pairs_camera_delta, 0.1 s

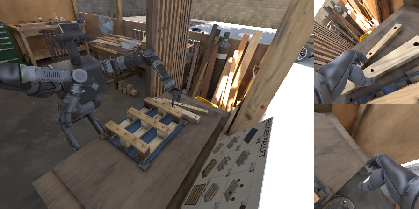R -400 82 741, -5 81 58, -27 55 -79, 62, tips 15 8 125, 21 85 126, 4 85 126, -12 85 122, -27 88 109. L 135 -11 1111, -6 81 58, -60 44 -67, 60, tips 15 -9 125, 20 -84 126, 4 -84 126, -13 -85 121, -28 -87 109. Base. Camera 726, 5 -81 -58

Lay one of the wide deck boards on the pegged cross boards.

R: position x=+0 y=+0 z=+0 grip=+1 thumb thumb_x=+0 thumb_y=+0 thumb_z=+0 index index_x=+0 index_y=+0 index_z=+0 middle middle_x=+0 middle_y=+0 middle_z=+0 ring ring_x=+0 ring_y=+0 ring_z=+0 little little_x=+0 little_y=+0 little_z=+0 | L: position x=+2 y=+6 z=+5 rotation rx=-0.1 ry=+0.1 rz=-0.2 grip=+1 thumb thumb_x=+0 thumb_y=+0 thumb_z=+0 index index_x=+0 index_y=+0 index_z=+0 middle middle_x=+0 middle_y=+0 middle_z=+0 ring ring_x=+0 ring_y=+0 ring_z=+0 little little_x=+0 little_y=+0 little_z=+0 | base forward=+0 left=+0 turn_left=+0.0
